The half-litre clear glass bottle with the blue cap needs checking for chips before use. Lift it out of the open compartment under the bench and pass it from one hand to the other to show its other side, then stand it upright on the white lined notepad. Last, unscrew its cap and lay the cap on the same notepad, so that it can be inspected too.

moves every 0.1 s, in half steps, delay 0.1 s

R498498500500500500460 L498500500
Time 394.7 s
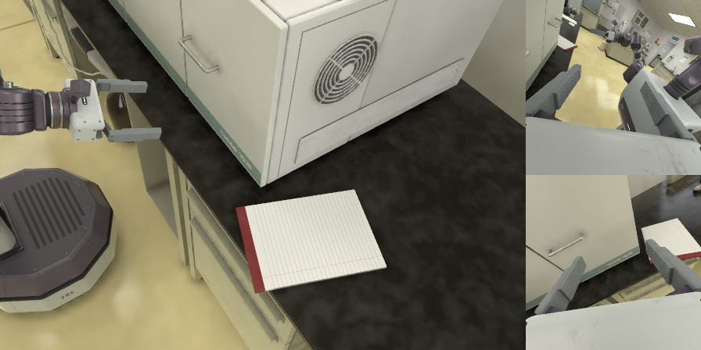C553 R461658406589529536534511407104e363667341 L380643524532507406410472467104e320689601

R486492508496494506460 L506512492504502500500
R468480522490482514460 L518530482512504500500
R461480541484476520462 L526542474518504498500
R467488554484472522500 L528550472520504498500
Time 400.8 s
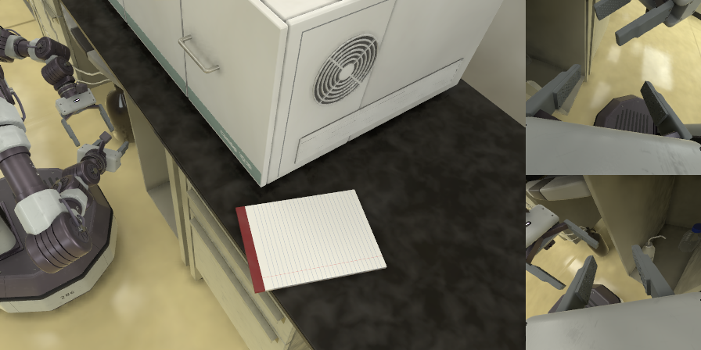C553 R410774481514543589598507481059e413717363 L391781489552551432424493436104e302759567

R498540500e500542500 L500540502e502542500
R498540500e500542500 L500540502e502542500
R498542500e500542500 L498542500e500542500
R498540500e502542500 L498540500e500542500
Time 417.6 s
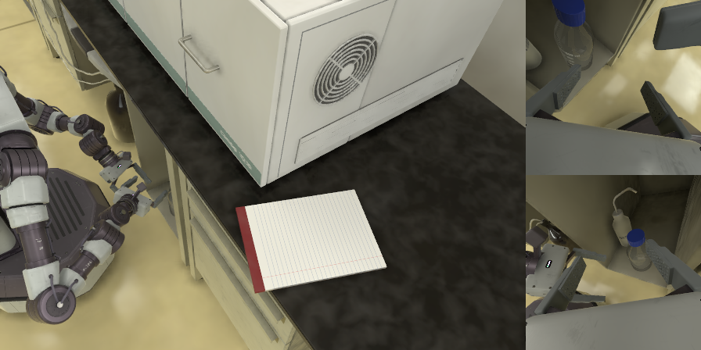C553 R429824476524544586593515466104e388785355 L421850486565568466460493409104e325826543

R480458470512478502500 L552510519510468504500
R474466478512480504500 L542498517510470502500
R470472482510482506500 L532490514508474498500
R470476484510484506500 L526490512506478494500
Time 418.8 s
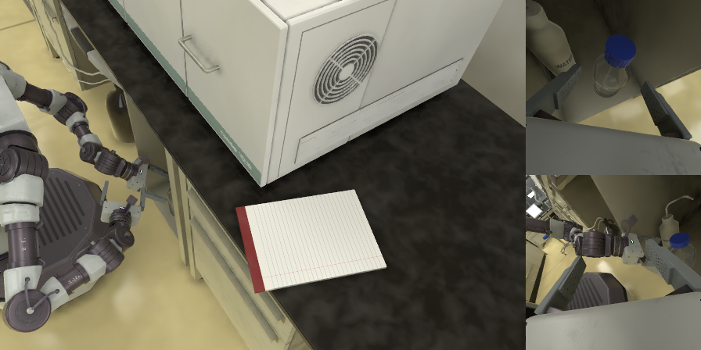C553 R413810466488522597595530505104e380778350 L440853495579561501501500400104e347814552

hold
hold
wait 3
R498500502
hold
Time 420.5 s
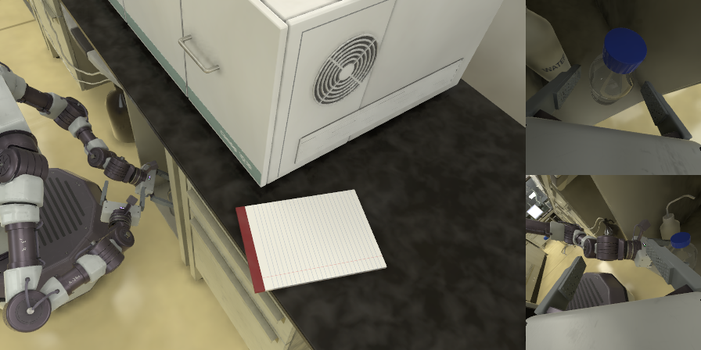C553 R413810466488522597595530505104e380779350 L448862495580560501501500400104e349815546

L536532500
L534530500
L520520502
hold
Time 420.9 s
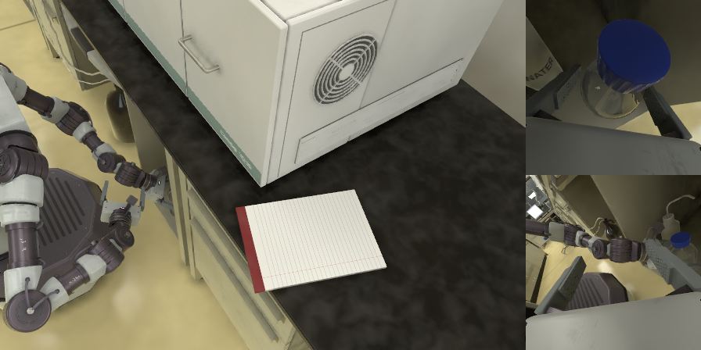C553 R413810466488522597595530505104e380779350 L455869495580560501501500400104e352815541

hold
L498498500500500500460
L500498500500500500460
L500498500500500500460
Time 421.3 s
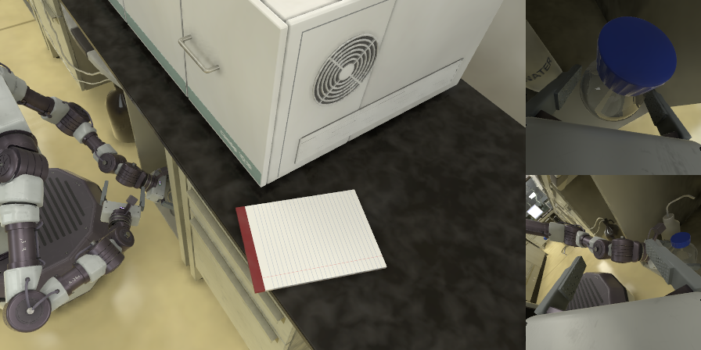C553 R413810466488522597595530505104e380779350 L455869495580560501501500400095e352815541

L500498500500500500460
L500498500500500500460
L500498500500500498490
L500498500500500498490
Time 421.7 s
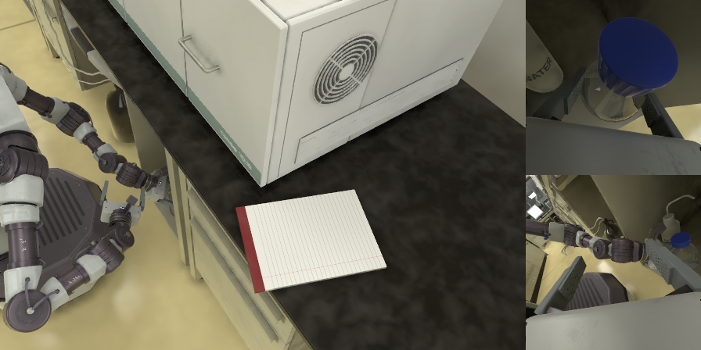C553 R413810466488522597595530505104e380779350 L455869495580560501501500400083e352815541

L498498500500500500490
L498494500
L500476500
L498454496
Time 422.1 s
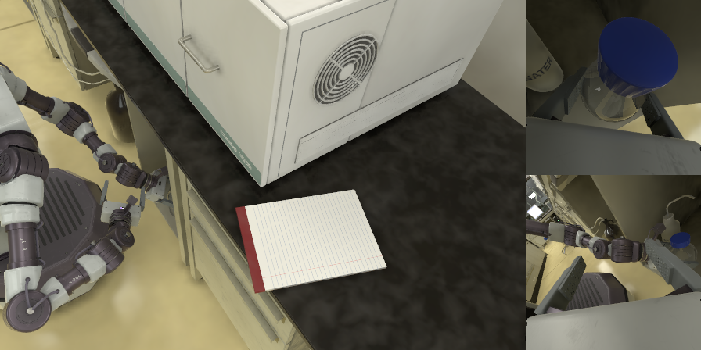C553 R413810466488522597595530505104e380779350 L455867495580560501501500400083e352815542

L478442478500504498500
L455444459500506498500
L435456445500510500500e488504510
L421468441500514500500e484504512
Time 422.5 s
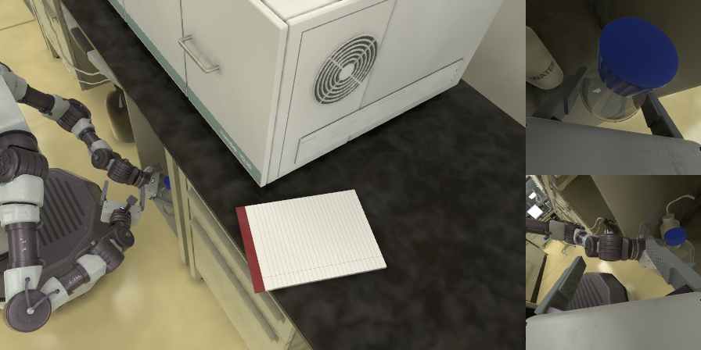C553 R413810466488522597595530505104e380779350 L447857487580560498497500400083e351814545

L407480447500518498500e480502522
L401488453500524498500
L398494463500528500500
L398494469500532500500
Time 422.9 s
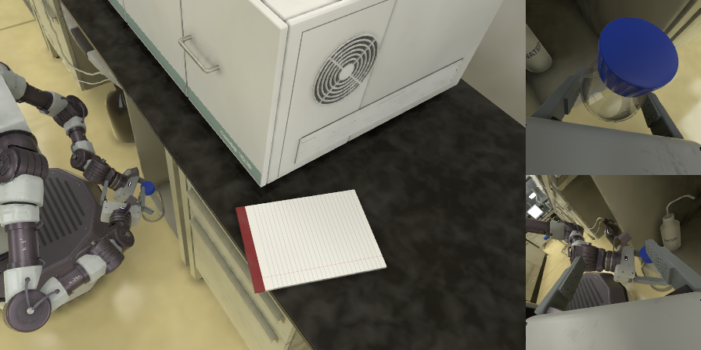C553 R413810466488522597595530505104e380779350 L427854478578560485481500402083e346814552

L404488475500536500500
L416482481500534500500
L448484491498522500500
L480492496
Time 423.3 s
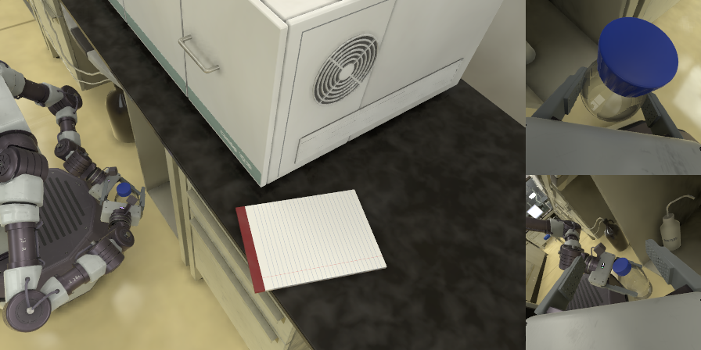C553 R413810466488522597595530505104e380779350 L410851474573560468460500408083e340812562

L496498498
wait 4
L500498500
hold
hold
hold
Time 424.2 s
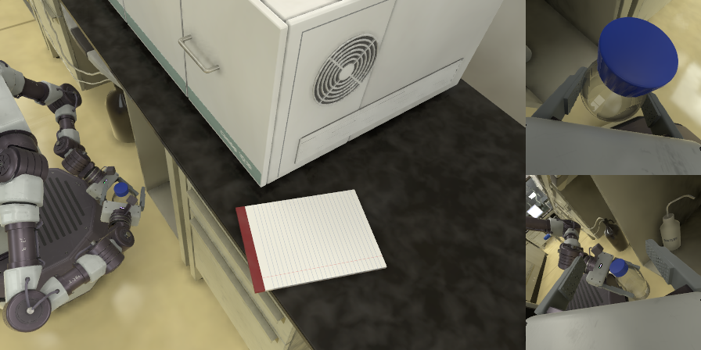C553 R413810466488522597595530505104e380779350 L410852474573560468460500409083e340812562

R498496500
R498492500e502494500 L498492500e500494500
R498486500e502488502 L498484500e500486500
R498478500e502480502 L498476500e500478500
R500472500e502474502 L500470500e500472500
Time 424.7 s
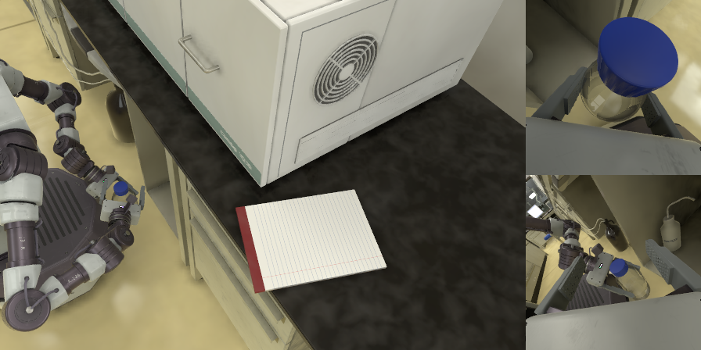C553 R413807466488522597595530505104e380776350 L410849474573560468460500409083e340809562

R500464500e502466500 L500464500e500466500
R498458500e502460500 L498458500e500462500
R498452500e502458500 L498452500e500458500
R498448500e502456500 L498446502e502456502
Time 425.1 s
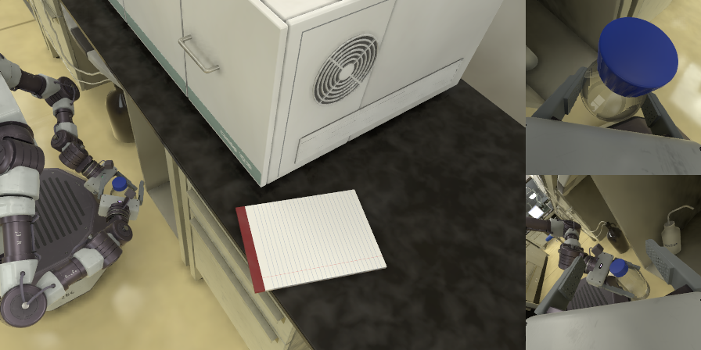C553 R413799466488522597595530505104e380768350 L410840474573560467460500409083e340801562

R498450500e502458500 L500448502e502456502
R498454500e502458500 L500452500e502458500
R498458500e502460502 L500456500e500458500
R498458500e502460502 L498456500e500458500
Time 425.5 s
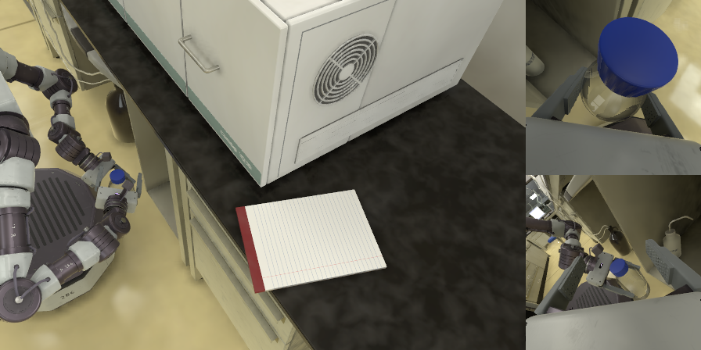C553 R413789466488522597595530505104e380759350 L410831474573560467459500409083e340792562

R498458500e502460502 L498456500e500458500
R498458500e502460502 L498458500e500458500
R498458500e502460502 L498456500e500458500
R500456500e502458500 L498454500e500458500
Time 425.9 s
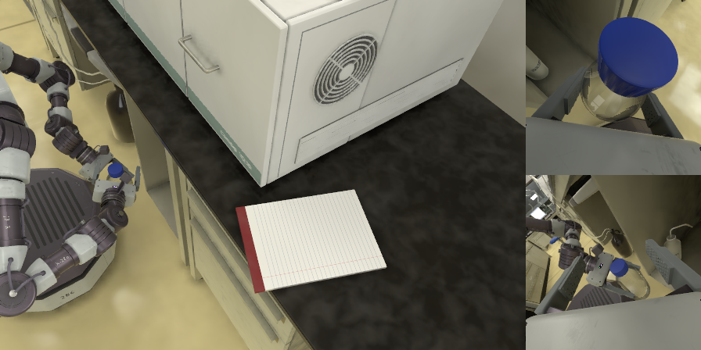C553 R413780466488522597595530505104e379750350 L410822474573560467460500409083e340783562

R498456500e502458500 L498454500e500458500
R498458500e502460500 L498458500e500458500
R498460500e502460502 L498458500e500458500
R498456500e502458500 L500454500e500458500
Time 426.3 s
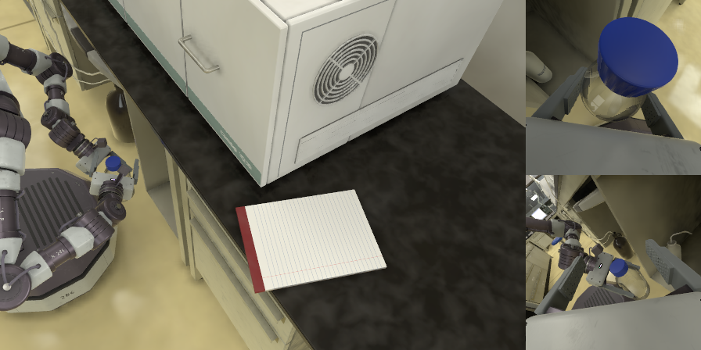C553 R413771466488522597595530505104e380741350 L410813474573560468460500409083e340775562

R498454500e502458500 L498454500e500458500
R498458500e502460502 L498456500e500458500
R498458500e502460502 L498458502e500456500
R498456500e502458500 L498454502e502456500
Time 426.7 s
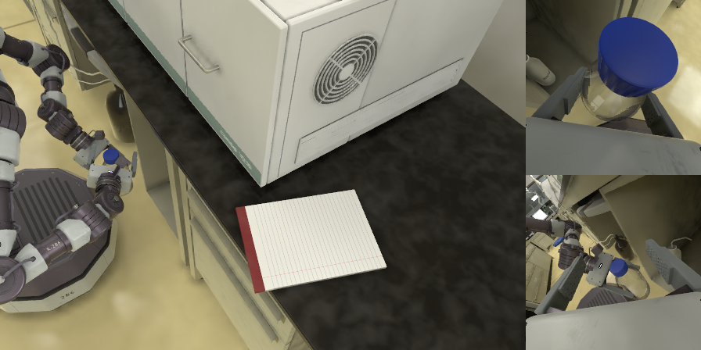C553 R413762466488522597595530505104e379732350 L410804474573560467460500409083e340766562

R498456502e502458500 L498454500e502458500
R498456502e502460500 L498456500e500458500
R498458500e502460502 L498458500e500458500
R498456500e502458500 L498454500e500458500
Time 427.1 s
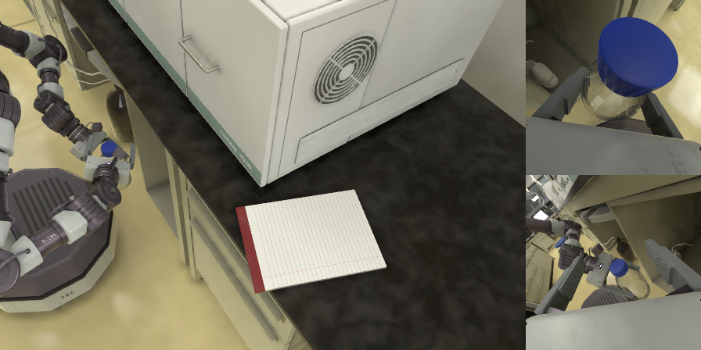C553 R413753466488522597595530505104e380723350 L410795474573560467460500409083e340757562

R498456500e502458500 L498454500e500458500
R498458500e502460500 L498458500e500458500
R498458500e502460500 L498458500e500458500
R498458500e502460502 L498456500e500458500
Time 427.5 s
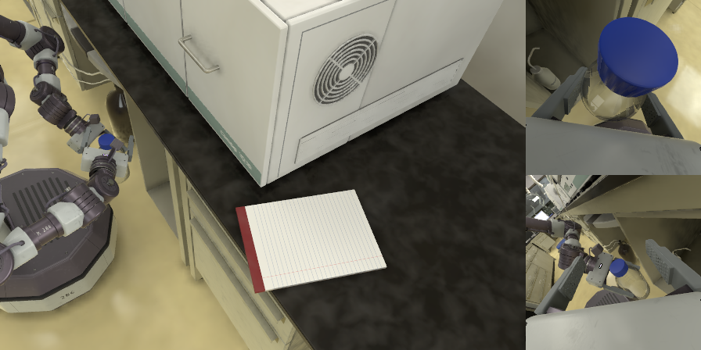C553 R413744466488522597595530505104e380715350 L410786474573560467460500409083e340748562

R496458500e502460500 L498456500e500458500
R496458500e502460500 L498456500e500458500
R498456500e502460500 L498456500e500458500
R498458500e502460502 L498456500e500458500
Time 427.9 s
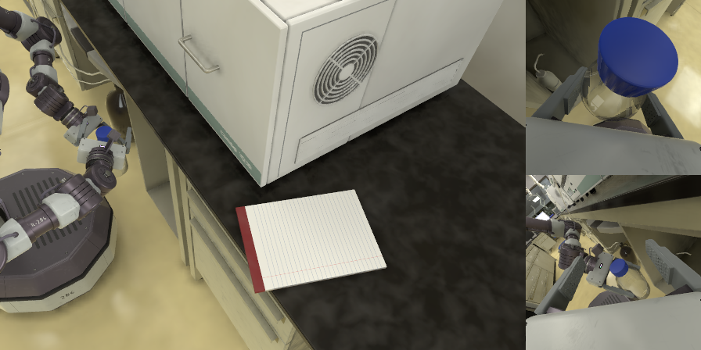C553 R413736466488522597595530505104e379706350 L410778474573560467460500409083e340739562

R498458500e502460502 L498456500e500458500
R498454500e502458500 L498452500e502456500
R498456500e502458500 L498456502e502458500
R498458500e504460500 L498458502e500458500
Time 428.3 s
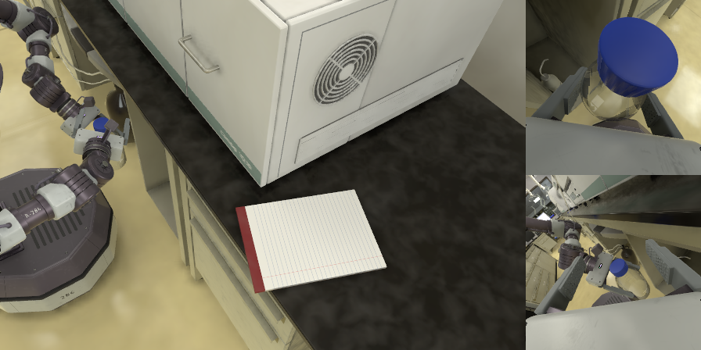C553 R413727466488522597595530505104e379697350 L410768474573560468460500409083e340730562

R498460500e502460502 L498458500e500460500
R496458500e502460502 L498456500e500458500
R496460500e502460502 L498460500e500458498
R498468502e504462502 L498468500e498460498
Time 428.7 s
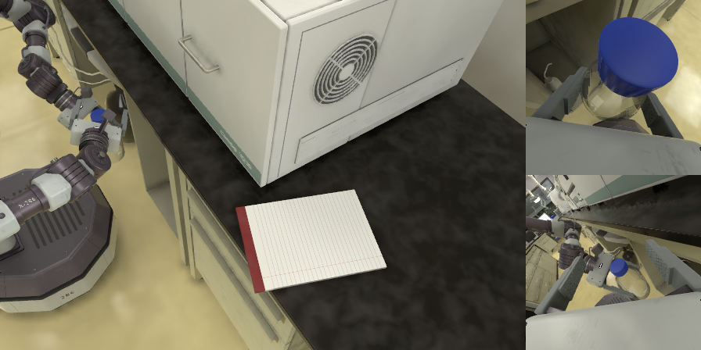C553 R413718466488522597595530505104e379688350 L410760474573560468460500409083e340721562

R498476502e504472502 L496474500e498470498
R498482500e502482502 L496480500e500480500
R498488500 L496488500e500490500
hold
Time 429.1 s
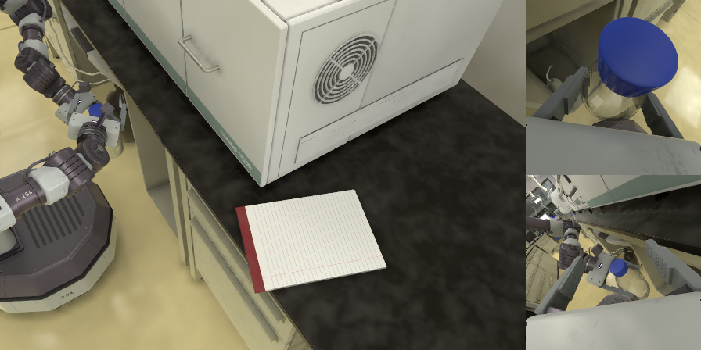C553 R413715466488522597595530505104e380684350 L410757474573560468460500409083e339717562

hold
hold
R528478506506490500500 L468472520500512498500
R558460513512482502500 L440446539500524498500
R572456519514478504500 L439428543500528500500
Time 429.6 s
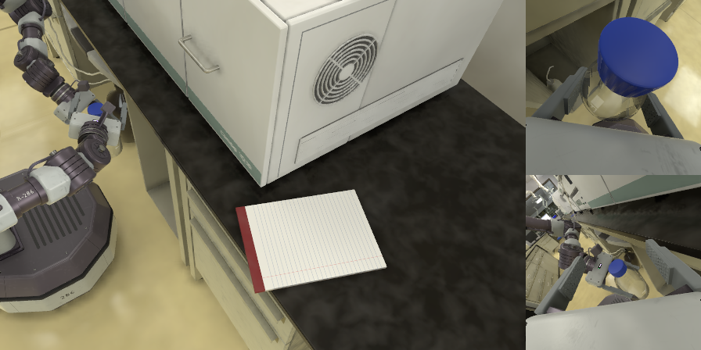C553 R417712466484519597595530510104e389683352 L406753476571560464455500411083e337712570

R570460519516478504500 L450418537500526500500e527392590
R562468513518482502500 L468418528500524500500e549376573
R554474509518484502500 L482420522500524500500e557364557
R542482507516482500500 L494426520502522500500e557360543
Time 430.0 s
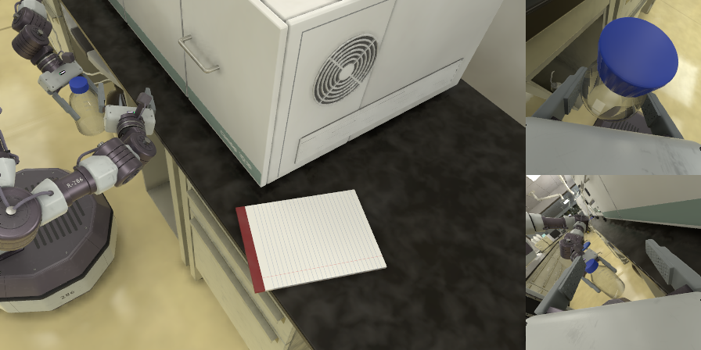C553 R432705470469507595591530528104e407682360 L398737483564560451439500421083e344688586

R536488506514480498500 L504430522502522500500e546360531
R526494508512480496500 L514428520500520500500e536362524
R514498508508482492500 L520422516500518500500e528368516
R500504508504480488500 L528416498500516500500e536376496
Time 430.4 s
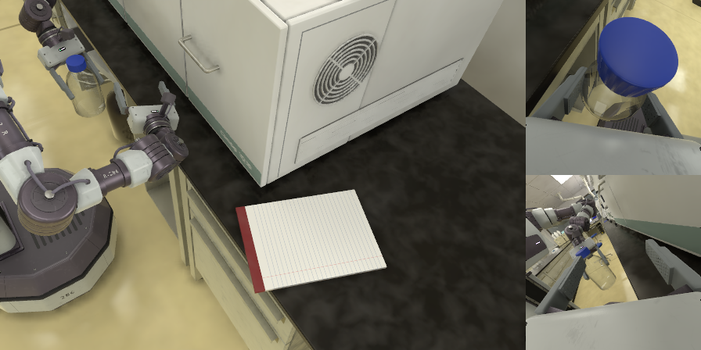C553 R439703471456498590586525544104e419682369 L399723487556560442428500431083e351661591

R490510508498478482500 L536416478500514500500
R488508504492480478500 L548422467500510498500
R488504500488482474500 L558432467502508498500e544416461
R488494496486486470500 L566438473500506498500e536430462
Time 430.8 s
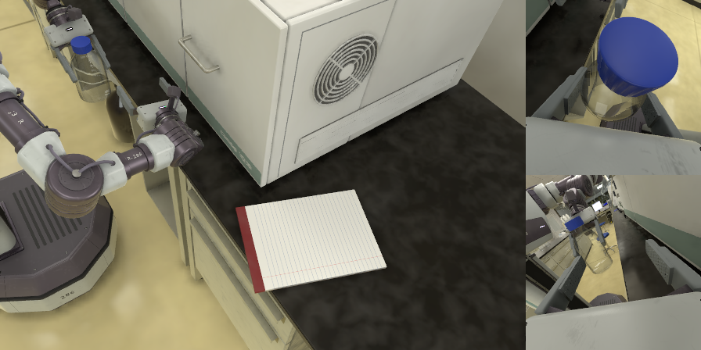C553 R438705473443506582582515556104e429676375 L408707483550560437422500438083e361640585

R488482492484490468500 L572446477500504498500
R486472484484496466500 L580460481500504498500
R482466480486500468500 L582470483
R486476484490500480500 L552482491500502498500
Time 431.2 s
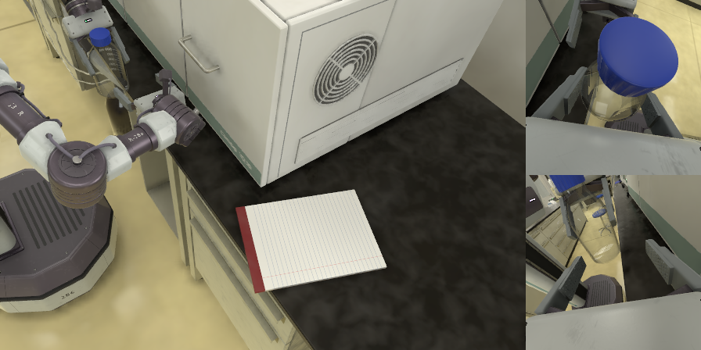C553 R436702470443529577580503559104e428665371 L425698478547560436419500441083e368632577

R492490494496500492500 L518490498
hold
R496498502
hold
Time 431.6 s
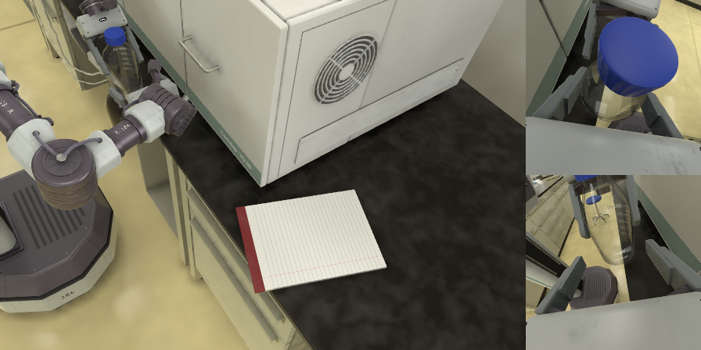C553 R435700469445535576581500559104e428663370 L430696477547560435419501441083e369632576

hold
hold
R494496500 L494498500
hold
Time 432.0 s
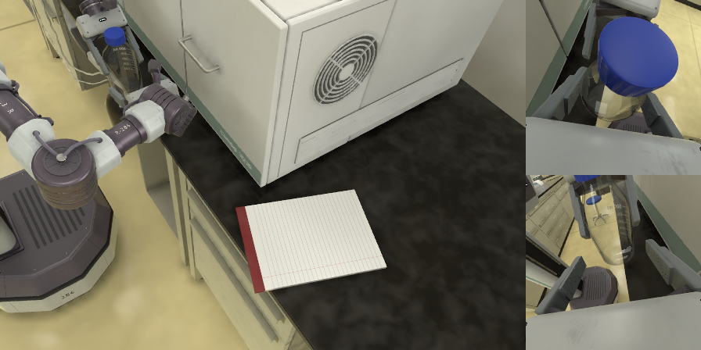C553 R435700469445534576581500559104e428663369 L430696477547560435419501441083e369632576

hold
R496498500
hold
R490504508
R480512524
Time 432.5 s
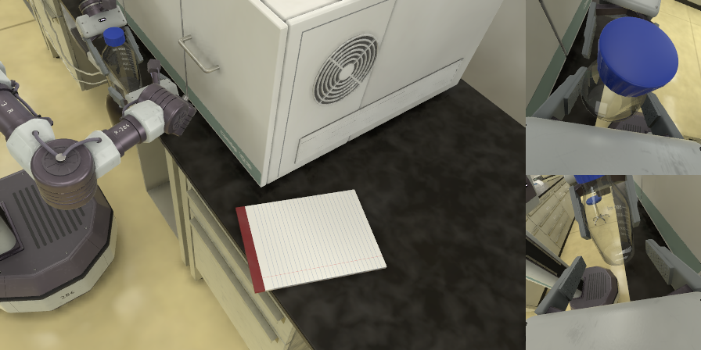C553 R435700469445534576581500559104e427663369 L429697477547560435419501441083e369632576

R470518536
R467520540498498498500
R469518540
R468514538
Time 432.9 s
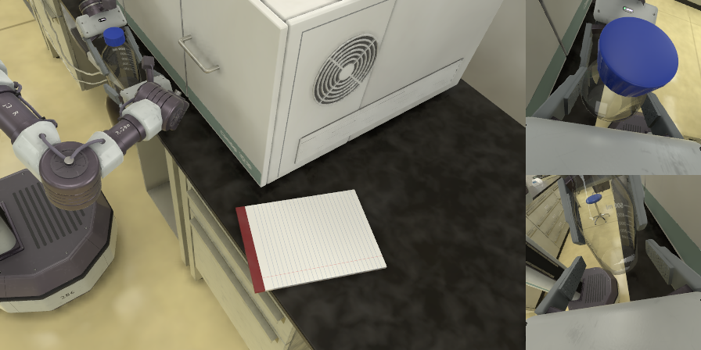C553 R429704477444535575580500560104e429668373 L429696477547560436419501441083e369632576

R466514538 L498496500
R465512540502502500500
R470508532
hold
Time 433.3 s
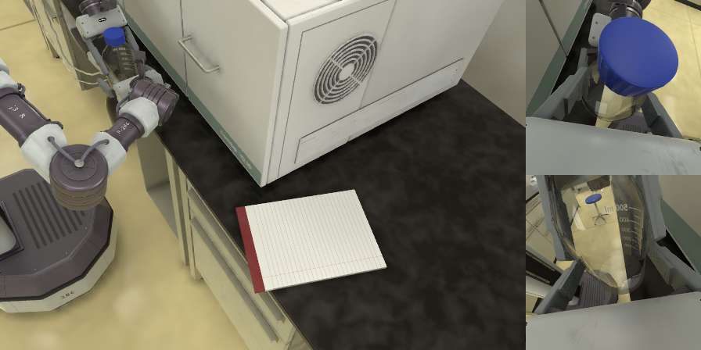C553 R423707485444535576580499560104e430674376 L429696477547560435419501441083e369632576

hold
hold
R498498500500500500460
R496498500500500500460
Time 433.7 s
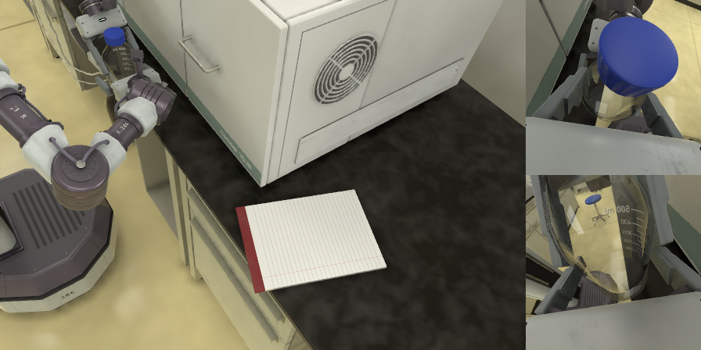C553 R422707486444535576580499559102e430674376 L430696477547560436419501441083e369632576

R496498500500500500460
R498498500500500500460
R498498500500500500460
R496498500500500500460 L500498506500498500500
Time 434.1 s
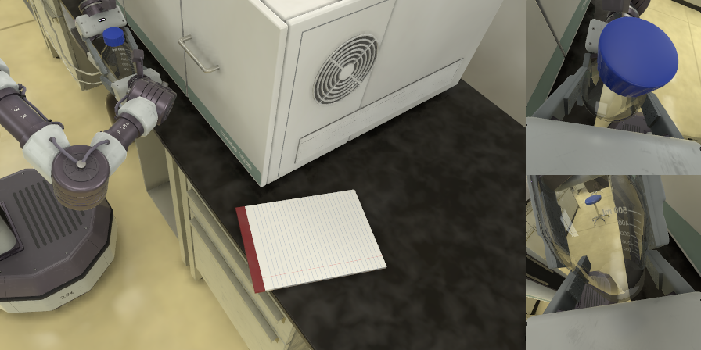C553 R423707486444534576580499559082e430674376 L429696476547560435419500442083e369632576

R496498498500500500490
R496498498500500500490
R496498498500500500490
hold
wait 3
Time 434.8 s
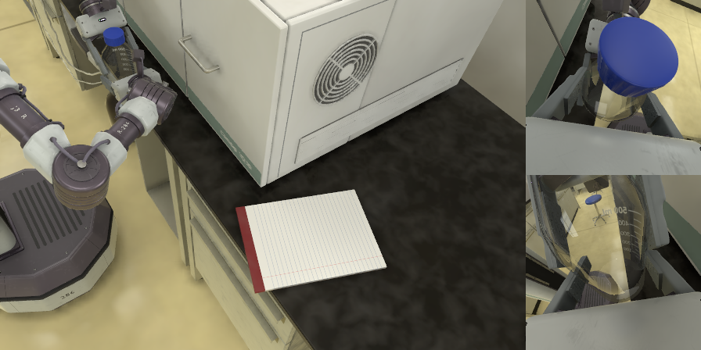C553 R422707486444535575580500559082e430674376 L429696476547559434419500442083e369633576

L500500504502498500521
hold
hold
L498498506
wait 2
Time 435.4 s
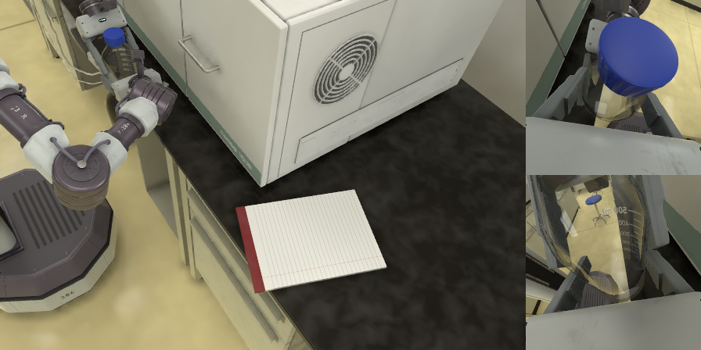C553 R422707486444534575580500560082e430674376 L429696476547560435419500442083e369632576

hold
hold
hold
hold
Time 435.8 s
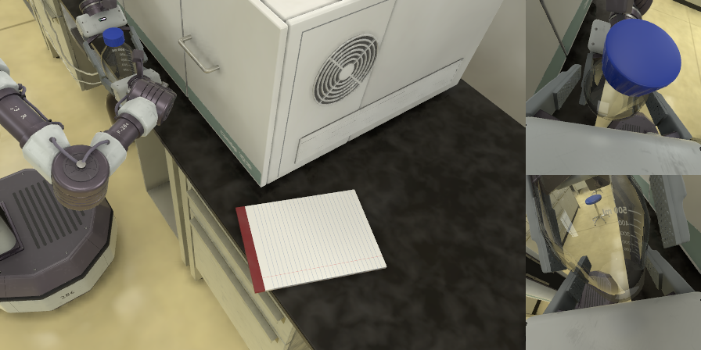C553 R422707486444535575580500559082e430674376 L429696477547560435419500441104e369632576

L486484516
L467458546
R506498494500506500500 L455440563e431454551
R522500482500514500500 L451438555500502498500e433452541
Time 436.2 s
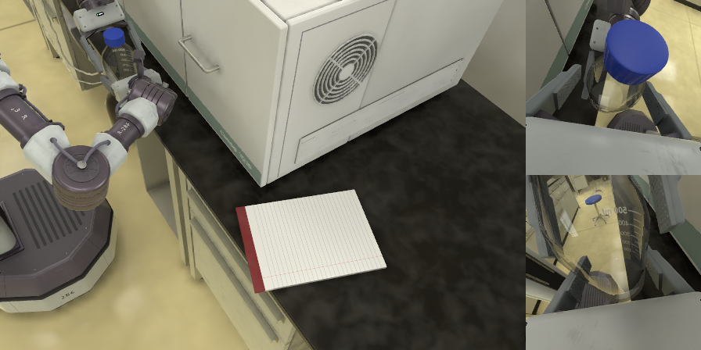C553 R423707485444534576581500559082e429674375 L426691483547560436419500441104e360626583

R544502465500524500500 L464450528502504498500
R565504449502532500500 L484468500504504498500
R577504439500536500500 L498480484504504498500
R583502437500536498500 L502484480504504498500
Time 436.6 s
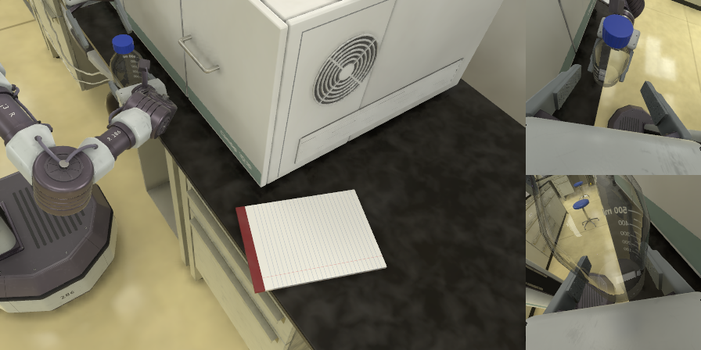C553 R434709477460534585590500543082e423662365 L420682487547560435418503443104e355620584

R583500435500536498500 L502482484
R581498431500534500500 L502482484502504498500
R579498423500532500500 L504482486504504498500
R577498415500530498500 L506484486504502498500
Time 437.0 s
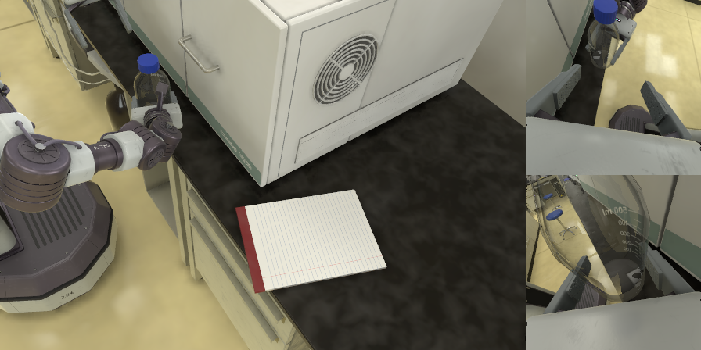C553 R452709463482535592598500519082e419645361 L421679483546561435416505445104e357616581

R575498409500530498500 L506486486504502498500
R571498409502530500500 L506486486504504498500
R569498409502532500500 L506486486504504496500
R569498409500532500500 L506488486
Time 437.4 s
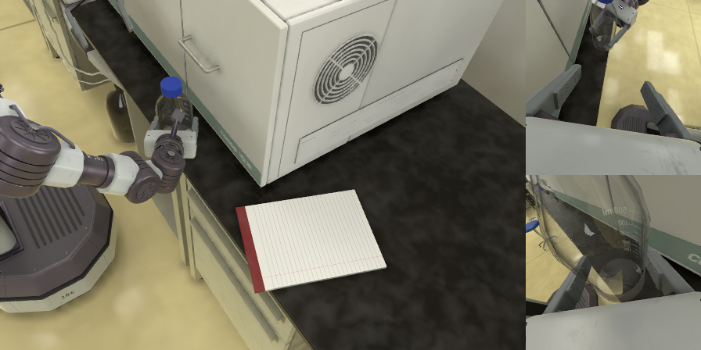C553 R468709443503535594600500497082e417638360 L423676480545563436415508447104e359613577

R571496409500532498500 L506488488504502498500
R575498409500534498500 L506488488504502498500
R575498409502536500500 L506488488504502496500
R575498407502536500500 L506490490504504496500
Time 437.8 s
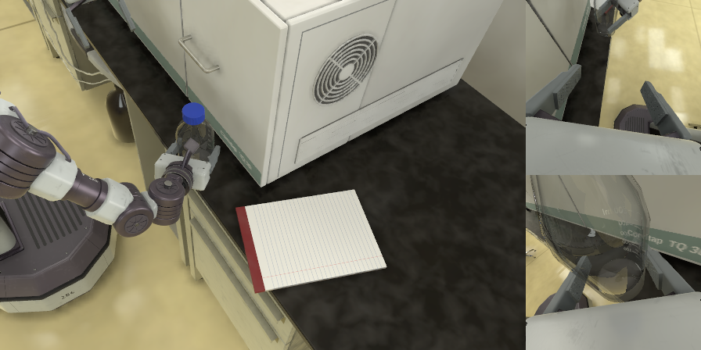C553 R484709423525535590596499473082e416639358 L425674477545563437415510449104e361611574

R575498405500536500500 L506488488504504496500
R575496407500536498500 L506488488504502496500
R579492411500536498500 L508488488504502496500
R585490415500538500500 L506488488506502496500
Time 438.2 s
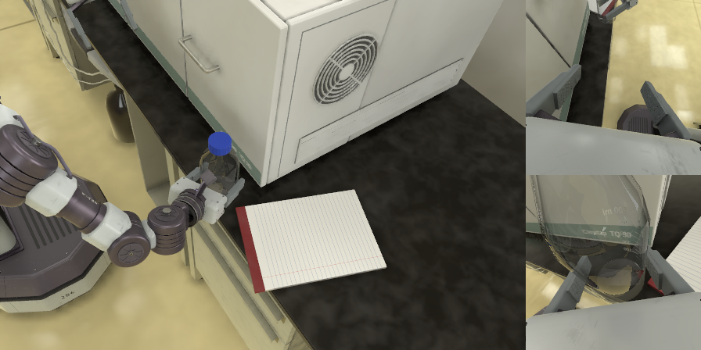C553 R500709403547535581586499450082e416644358 L427672475546564438414514451104e363608571

R591488421500538500500 L506490490506502496500e508482476
R597490425500538498500 L506490490504502496500
R597492425500538498500 L506490490504502498500
R595494423500540498500 L508490490504502496500
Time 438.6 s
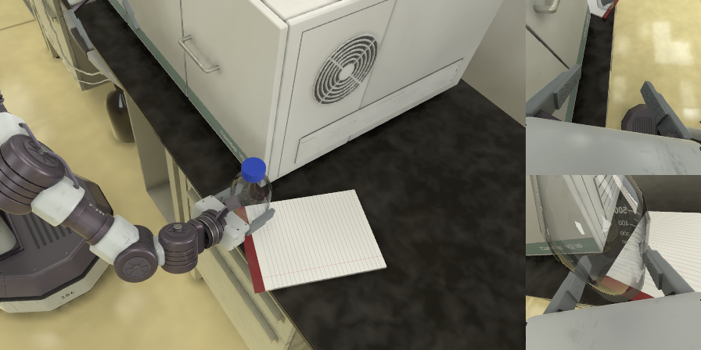C553 R520708386566535566571499429082e418652360 L429670472546565440413518453104e364605567

R587498421500540498500 L508490490506502496500
R573508425500536500500 L506490490506502496500
R551516443502528500500 L506490490504502496500
R526524474502516500500 L504494492502502496500
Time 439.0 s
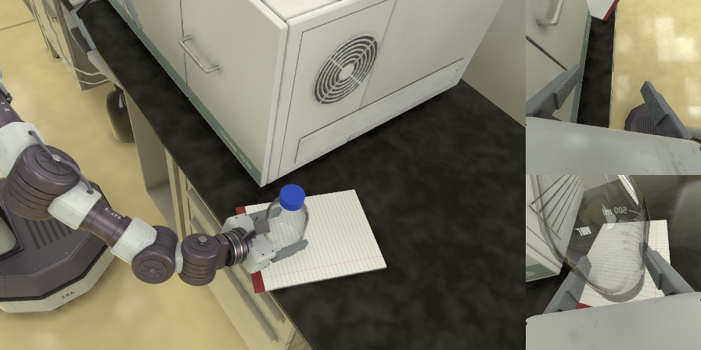C553 R537709370581535547551499414082e422662364 L431668470547566442413522456104e366603563

R506528494 L504494494502502496500
R498530502 L504494496504502496500
R494522502 L502496496
hold
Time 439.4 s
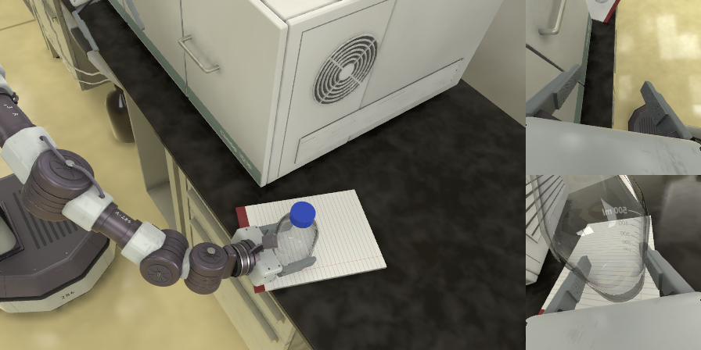C553 R539715367583535544547500412082e424668368 L433667469548567443413525457104e366602561

R494502502
hold
hold
R494500504498500502518 L498498500
